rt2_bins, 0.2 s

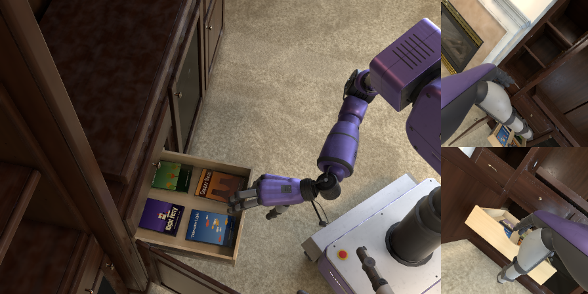R 546 -439 57, 42 -28 -86, 72 -48 50, 161, tips 26 -11 218, 42 177 220, 11 176 220, -17 70 116, -37 69 105. L 654 10 657, 2 -98 -17, -100 -3 4, 168, tips 26 18 216, 37 -182 218, 7 -183 219, -22 -184 213, -49 -181 180. Camera 1098 128 1872, -29 -42 -86, -84 54 1

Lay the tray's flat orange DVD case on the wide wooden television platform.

0 129 125 147 142 151 141 0 127 127 127 128 131 127 128 128 128 128 128 128 128 128 128 128 128 128 128 128 128 0 128 128 128 128 128 128 128 128 128 128 128 128 128 128 128
